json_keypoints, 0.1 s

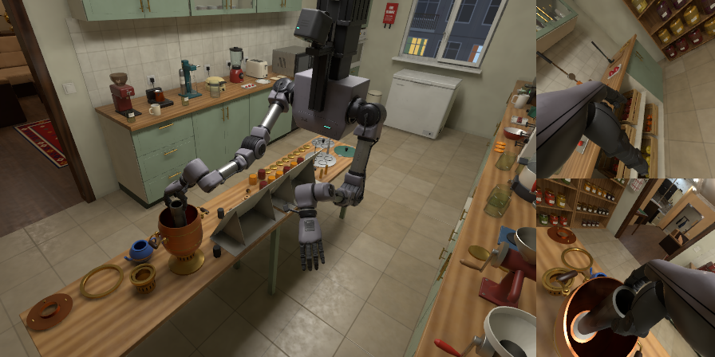R 692 -265 338, 0 -1 -100, 36 -93 1, 48, tips 15 14 124, 23 77 125, 5 76 125, -12 43 56, -28 40 51. L 539 286 319, 4 25 -97, -83 -53 -17, 96, tips 15 12 123, 26 -105 124, 5 -106 125, -16 -106 122, -40 -102 103. Base. Camera 1188 607 1117, -65 -52 -55, -64 77 4
{"right": {"points": [692.0, -264.0, 458.3, 679.6, -233.1, 338.1, 704.1, -296.6, 338.5], "thumb": [14.7, 13.7, 124.2], "index": [23.2, 77.2, 125.4], "middle": [5.0, 76.2, 125.1], "ring": [-11.8, 42.6, 55.6], "little": [-27.7, 39.8, 51.1]}, "left": {"points": [534.7, 255.4, 435.0, 491.2, 254.9, 309.0, 587.4, 316.7, 329.0], "thumb": [15.0, 12.0, 123.1], "index": [25.9, -105.4, 124.4], "middle": [5.0, -106.2, 125.3], "ring": [-16.1, -106.3, 121.7], "little": [-39.7, -102.0, 103.2]}, "base": [0.0, 0.0, 0.000]}

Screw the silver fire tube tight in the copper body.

{"right": {"points": [694.1, -262.4, 458.3, 684.0, -237.2, 338.3, 703.6, -287.6, 338.3], "thumb": [15.1, 15.7, 124.2], "index": [23.2, 76.2, 125.4], "middle": [5.0, 75.7, 125.1], "ring": [-11.5, 41.9, 56.1], "little": [-27.4, 39.9, 51.0]}, "left": {"points": [535.0, 256.0, 435.4, 491.6, 255.3, 309.4, 587.8, 317.0, 329.3]}, "base": [0.2, 0.0, 0.000]}
